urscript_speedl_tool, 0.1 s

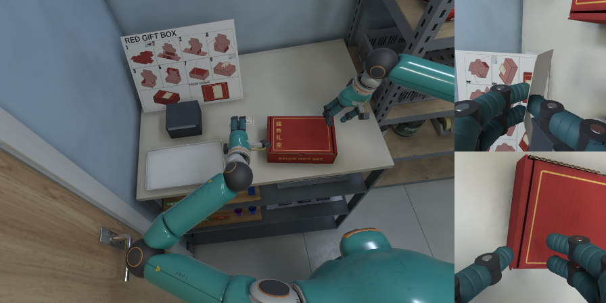R 247 795 525, -24 97 0, -96 -24 -14, 29, tips 0 -24 146, 12 22 146, -12 23 146. L -51 749 497, 1 42 91, 3 91 -42, 0, tips 0 5 144, 12 -7 146, -12 -9 146. Base. Camera 929, -10 87 47, 99 12 0

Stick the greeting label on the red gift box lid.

speedl(in_tool([0.000, 0.000, 0.000, 0.00, 0.00, 0.00]), a=5) # right
rq_move(196) # right
set_thumb([0.000, 0.000, 0.000]) # right
set_index([0.000, 0.000, 0.000]) # right
set_middle([0.000, 0.000, 0.000]) # right
speedl(in_tool([0.252, 0.012, 0.010, -0.01, 0.05, 0.03]), a=5) # left
rq_move(255) # left
set_thumb([0.000, 0.000, 0.000]) # left
set_index([0.000, 0.000, 0.000]) # left
set_middle([0.000, 0.000, 0.000]) # left
set_base([0.000, 0.000, 0.00])
